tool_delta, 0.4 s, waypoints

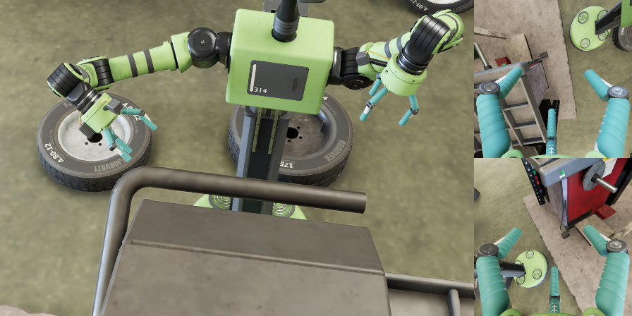R -130 1292 1021, 75 52 -40, -27 -31 -91, 102. L 408 1138 1032, -24 97 -8, -15 5 99, 102. Camera 2590, 6 79 61, 100 -8 0

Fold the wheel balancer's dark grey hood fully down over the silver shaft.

R549519468500500500501 L515497441500500500500
